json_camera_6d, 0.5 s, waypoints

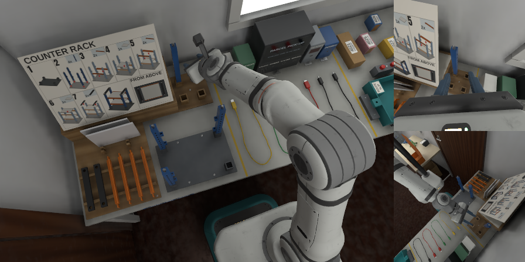R -11 -224 920, -36 -33 87, 79 -60 10, 44. Camera 1894, -1 -32 -95
{"arm": {"position": [-0.011, -0.224, 0.920], "rotation": [-0.495, -0.725, -0.480, 0.792, -0.604, 0.095], "gripper": 0.044}}

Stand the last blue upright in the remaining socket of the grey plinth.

{"arm": {"position": [-0.073, -0.263, 0.966], "rotation": [-0.181, -0.800, -0.572, 0.960, -0.269, 0.074], "gripper": 0.044}}
